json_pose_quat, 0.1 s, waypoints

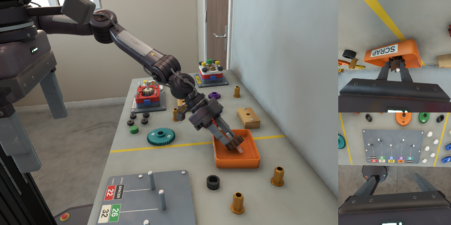R 340 -437 313, 0 0 -100, 0 -100 0, 110. L 700 -170 49, 53 -53 -67, 71 71 0, 30. Base. Camera 483 -712 470, 8 87 -49, 99 -14 -9
{"right": {"position": [0.340, -0.437, 0.313], "rotation": [0.001, -1.000, 0.000, 0.001], "gripper": 0.110}, "left": {"position": [0.700, -0.170, 0.049], "rotation": [0.378, 0.350, 0.843, -0.156], "gripper": 0.030}, "base": [0.000, 0.000, 0.000]}

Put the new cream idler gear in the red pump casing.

{"right": {"rotation": [0.000, -1.000, 0.000, 0.001]}, "left": {"position": [0.686, -0.155, 0.070], "rotation": [0.376, 0.351, 0.843, -0.155], "gripper": 0.033}}
